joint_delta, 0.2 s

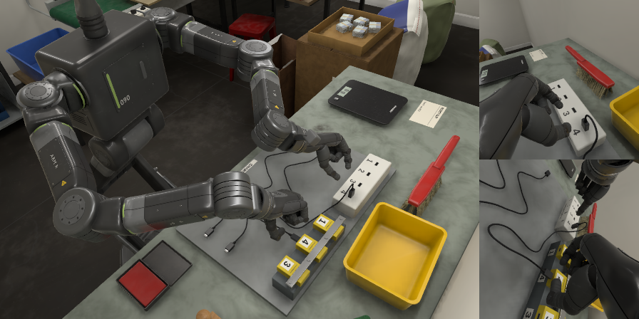R joints 76 30 -61 68 87 -65 -55, 632 -136 95, 31 -3 -95, 19 98 3, 13, tips 18 27 107, 17 67 108, 6 43 71, -10 40 62, -22 40 55. L joints 85 3 -85 60 28 -99 134, 672 70 113, 53 -1 -85, -27 -95 -15, 15, tips 15 -26 124, 15 -67 125, 6 -43 74, -10 -40 66, -21 -39 60. Torso joints 312. Base. Camera 830 -561 790, -42 57 -71, 85 52 -8

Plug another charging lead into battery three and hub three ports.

R503566459643393546754501t500500500i500501500m500500502r500500502l501499505 L524549465573525487354499t500500500i500500500m500500500r500500499l500500500
